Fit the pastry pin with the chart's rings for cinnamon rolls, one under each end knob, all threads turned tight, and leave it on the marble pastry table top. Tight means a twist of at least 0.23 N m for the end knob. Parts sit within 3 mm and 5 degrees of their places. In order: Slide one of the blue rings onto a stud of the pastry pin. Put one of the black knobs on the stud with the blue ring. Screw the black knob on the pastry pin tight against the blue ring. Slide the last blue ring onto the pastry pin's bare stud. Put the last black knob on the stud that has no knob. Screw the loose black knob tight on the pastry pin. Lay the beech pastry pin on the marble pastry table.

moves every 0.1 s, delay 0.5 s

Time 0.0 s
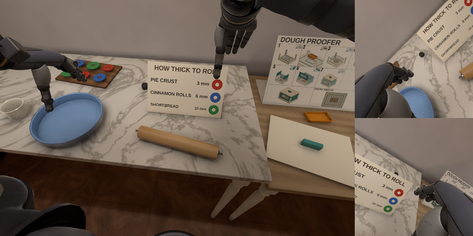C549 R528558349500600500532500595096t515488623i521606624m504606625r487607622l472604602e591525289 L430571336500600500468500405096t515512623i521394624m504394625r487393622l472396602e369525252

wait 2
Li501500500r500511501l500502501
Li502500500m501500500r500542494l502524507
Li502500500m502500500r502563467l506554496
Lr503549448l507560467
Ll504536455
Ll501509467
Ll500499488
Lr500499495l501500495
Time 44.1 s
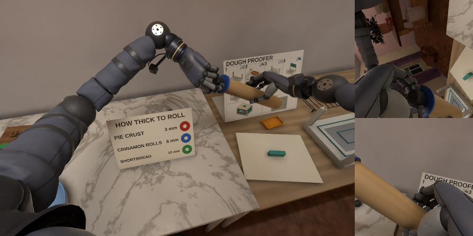C549 R566603368449585516490475596042t515518624i521574625m504574625r488575621l473572609e621544267 L531584361586548519489481598025t515473624i523433625m506432625r490457556l478459551e433585329

L499499500550528512500t500491498i500504499
L500499499551529512500i500503499m501505498
L500499499551529512500t500492498
L500499499549527511500t500494499i499502500m500503499
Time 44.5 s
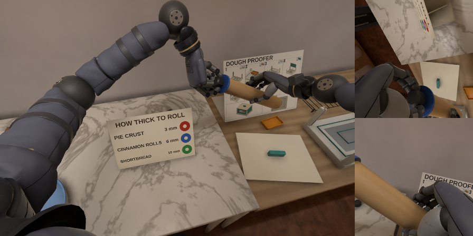C549 R566603368449585516490475596042t515518624i521574625m504574625r488575621l473572609e621544267 L531584361586548519532422553026t514473624i523433625m506432625r490457556l478459551e435573334

L499498499541523509500t500498500i500501500m499501500
L499499499531517507500t500501500i500499500m499499500
L500499500517509504500t500502500i500498500m500498500
Lt500503500i500496500m500497500
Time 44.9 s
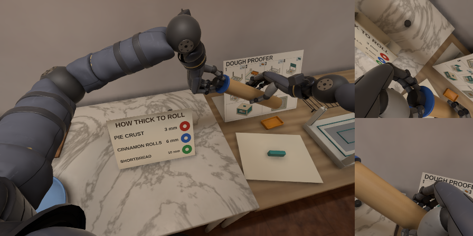C549 R566603368449585516490475596042t515518624i521574625m504574625r488575621l473572609e621544267 L531584360585549519552420470026t514473624i524433625m506432625r490457556l478459551e431567335

Lt500504500i500495500m500496500
Lt500506500i500495500m500495500r500502504l500500503
Lr500501503l500501503
L499500499i500498500r500502506l501502506
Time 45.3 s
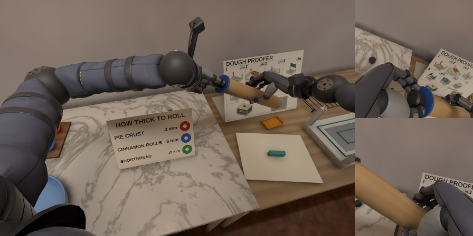C549 R566603368449585516490475596042t515518624i521574625m504574625r488575621l473572609e622544267 L531583360585549519542457420028t515475625i524432625m506431625r490457556l478459551e424566333

L499500499498499499500t500501500r500501504l500501503
L499500499489494497500r500500504l500500503
L499499499477487495500r500500502l500500502
L500499499464479492500r500500502
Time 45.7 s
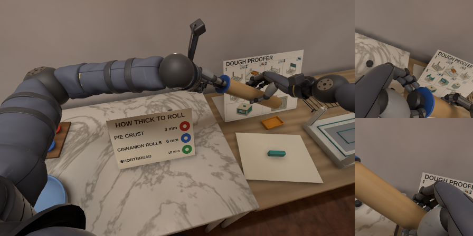C549 R566603368449585516490475596042t515518624i521574625m504574625r488575621l473573609e621544267 L531583360585549519542458419039t515480625i524427625m506426625r490458558l478459552e423566333

L500500499456474490500r500500502l501500501
L500500499452473489500r500500502l501500501
L500500499451472488500r500501501
L499500499450472488500r500501501
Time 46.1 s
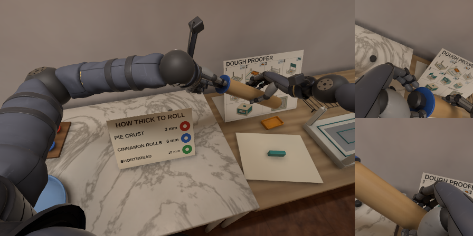C549 R566603368449585516490475596042t515518624i521574625m504574625r488575621l473573609e622544267 L531583360586548519545448427042t515482625i524425625m506425625r490459563l478460557e424566333

L499501499450473488500
L499500499451473488500
Rm501486495r500494499l499497500 L499500499451472488500
L500500498451472488500
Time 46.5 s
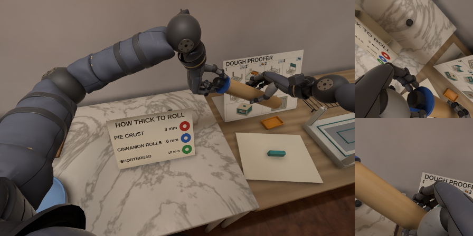C549 R566603368449585516490475596042t515518624i521574625m504574625r488575621l473573609e621544267 L531583360585548520550414493042t515482625i524425625m506425625r490459566l479460559e431567335

L500501498451472488500
L499500499451472488500
L499500499451472488500
L500500498452472488500
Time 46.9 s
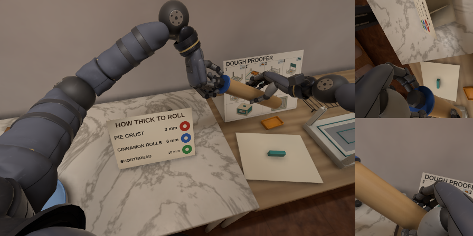C549 R566603368449585516490475596042t515518624i521574625m504574625r488575621l473573609e621544267 L531583360585548519522432570042t515482625i524425625m506425625r490460566l479461559e435573334

L500500498452472488500
L500500498451472488500e481535470
L499500498451472488500
L500500498452472488500
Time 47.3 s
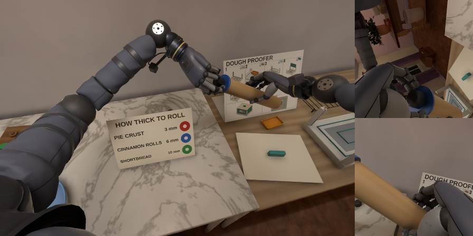C549 R566603368449585516490475596041t515518624i521574625m504574625r487575622l472572609e621544267 L531584360585549519479498598042t515482625i524425625m506425625r490460566l479461559e433584329

Rl501497500 L500499498454473489500
L500499497463479491500
L500499497474485493500
L501499498480488495500
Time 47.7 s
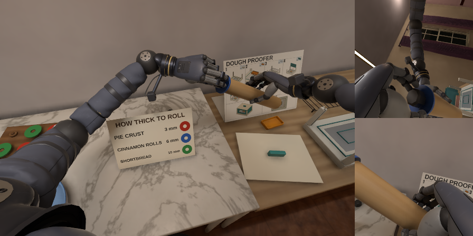C549 R566603368449585516490475596041t515518624i521574625m504574625r487575622l472572609e621544267 L531584360585549519450565557042t515482625i524425625m506425625r490460566l479461559e425598319

L502498499481489495500
L501497499480488494500e482448523
L499498499476486493500
L498500500471483494500
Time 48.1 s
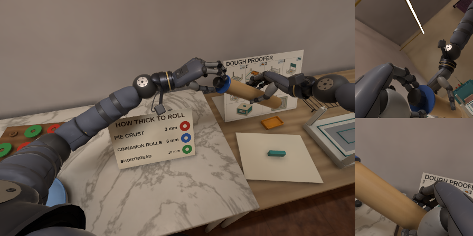C549 R566603368449585516490475596042t515518624i521574625m504574625r487575622l473572609e622544267 L531584360585549519452587491042t515482625i524425625m506425625r490460566l479461559e414602311

L499501500468481494500
L500500501461478492500
L500500501454474490500e519491515
L500500500451472489500
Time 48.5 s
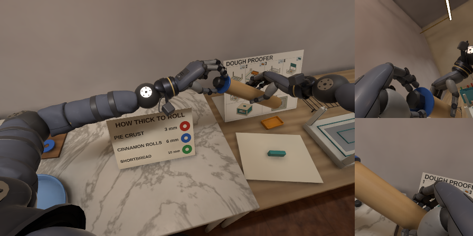C549 R566603368449585516490475596042t515518624i521574625m504574625r487575622l473572609e621544267 L532583359586547519464583458042t515482625i524425625m506425625r490460566l479461559e406586317

L500500499451472489500e531494517
L501500499450472489500
L501499500451473489500t500496500i500503500m500503500
L500499500458477491500t500494500i500504500m500505500
